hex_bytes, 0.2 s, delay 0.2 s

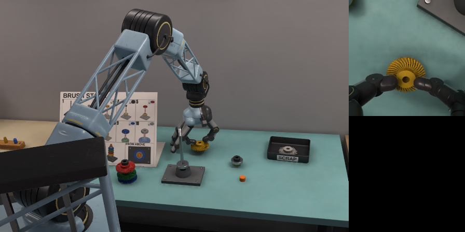R 27 927 1507, 0 100 1, -98 0 -20, 25, tips 0 -27 158, 30 115 165, 0 22 160, -30 106 170. Camera 975, -4 47 88, 100 8 0

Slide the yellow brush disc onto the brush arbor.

87E8575D680380D7FEEEC8008008008008157F98007F37F98007DA80F
